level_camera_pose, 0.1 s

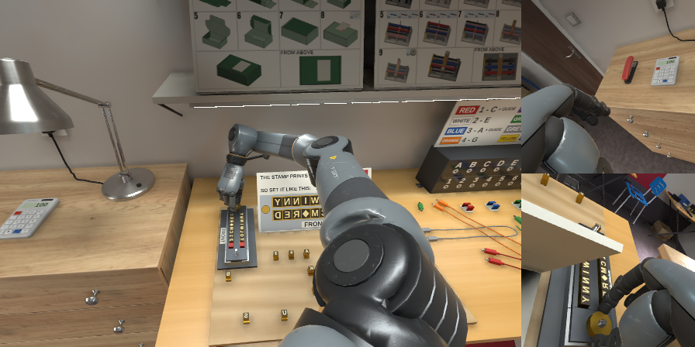R -84 556 556, 0 100 0, -39 0 -92, 11, tips 17 28 123, 25 65 124, 6 45 64, -13 42 57. L -534 190 79, 0 100 0, 78 0 -63, 96, tips 17 13 122, 29 -106 123, 6 -107 125, -18 -107 121. Base. Head -51 38. Camera 1493, 0 61 79, 100 0 0
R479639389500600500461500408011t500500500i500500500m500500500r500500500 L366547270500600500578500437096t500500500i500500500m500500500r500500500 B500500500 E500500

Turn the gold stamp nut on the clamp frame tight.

R479639389500600500466500406000t500503499i500497499r500501500 E501500
